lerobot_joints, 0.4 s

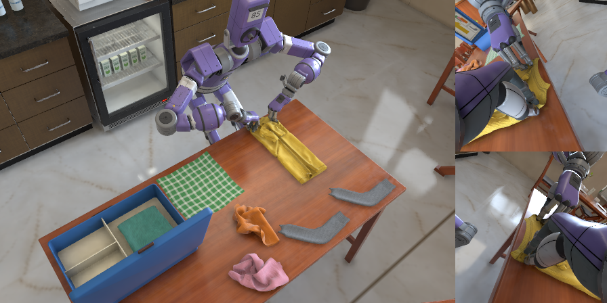R joints 90 66 -67 142 83 -53 -16, 337 -81 17, 2 9 -100, 9 99 9, 1, tips 14 42 125, 21 56 126, 4 60 125, -12 51 121. L joints 93 61 -69 139 81 -54 -14, 349 59 17, 2 -9 -100, -8 99 -9, 0, tips 15 -38 125, 21 -52 126, 3 -53 125, -13 -47 121. Torso joints 262. Base. Camera 1343 -1045 1486, -49 41 -77, 61 79 3
{"right_j1.pos": 90.4, "right_j2.pos": 66.3, "right_j3.pos": -67.4, "right_j4.pos": 141.5, "right_j5.pos": 83.0, "right_j6.pos": -53.0, "right_j7.pos": -15.9, "right_grip.pos": 1, "right_thumb_x.pos": 14.4, "right_thumb_y.pos": 42.0, "right_thumb_z.pos": 124.9, "right_index_x.pos": 21.2, "right_index_y.pos": 55.7, "right_index_z.pos": 126.1, "right_middle_x.pos": 3.7, "right_middle_y.pos": 60.3, "right_middle_z.pos": 124.8, "right_ring_x.pos": -12.2, "right_ring_y.pos": 50.6, "right_ring_z.pos": 121.0, "left_j1.pos": 92.6, "left_j2.pos": 60.6, "left_j3.pos": -68.9, "left_j4.pos": 138.7, "left_j5.pos": 81.4, "left_j6.pos": -54.4, "left_j7.pos": -13.6, "left_grip.pos": 0, "left_thumb_x.pos": 14.8, "left_thumb_y.pos": -37.8, "left_thumb_z.pos": 125.1, "left_index_x.pos": 21.1, "left_index_y.pos": -52.0, "left_index_z.pos": 126.1, "left_middle_x.pos": 3.5, "left_middle_y.pos": -52.9, "left_middle_z.pos": 125.2, "left_ring_x.pos": -12.8, "left_ring_y.pos": -47.4, "left_ring_z.pos": 121.3, "t1.pos": 261.5, "forward.pos": 0.0, "left.pos": 0.0, "turn_left.pos": 0.0}

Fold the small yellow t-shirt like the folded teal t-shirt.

{"right_j1.pos": 91.1, "right_j2.pos": 66.2, "right_j3.pos": -66.9, "right_j4.pos": 141.5, "right_j5.pos": 84.1, "right_j6.pos": -53.9, "right_j7.pos": -15.7, "right_grip.pos": 0, "right_thumb_x.pos": 16.5, "right_thumb_y.pos": 57.6, "right_thumb_z.pos": 118.1, "right_index_x.pos": 20.5, "right_index_y.pos": 45.3, "right_index_z.pos": 121.9, "right_middle_x.pos": 3.7, "right_middle_y.pos": 55.8, "right_middle_z.pos": 123.1, "right_ring_x.pos": -12.1, "right_ring_y.pos": 51.6, "right_ring_z.pos": 121.1, "left_j1.pos": 93.3, "left_j2.pos": 60.6, "left_j3.pos": -68.3, "left_j4.pos": 138.9, "left_j5.pos": 82.3, "left_j6.pos": -55.2, "left_j7.pos": -13.1, "left_grip.pos": 0, "left_thumb_x.pos": 17.0, "left_thumb_y.pos": -55.7, "left_thumb_z.pos": 118.6, "left_index_x.pos": 19.8, "left_index_y.pos": -40.1, "left_index_z.pos": 121.4, "left_middle_x.pos": 3.9, "left_middle_y.pos": -48.6, "left_middle_z.pos": 123.4, "left_ring_x.pos": -12.7, "left_ring_y.pos": -47.1, "left_ring_z.pos": 121.1, "t1.pos": 261.4, "forward.pos": 0.0, "left.pos": 0.0, "turn_left.pos": 0.0}
